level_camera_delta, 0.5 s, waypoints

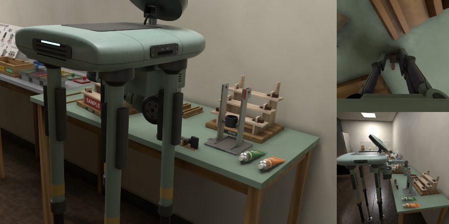R -14 576 1805, 1 100 0, 34 0 -94, 32. Base. Camera 594, 2 31 95, 100 -6 0

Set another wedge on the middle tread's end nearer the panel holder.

R500500500500500500468 B500500500
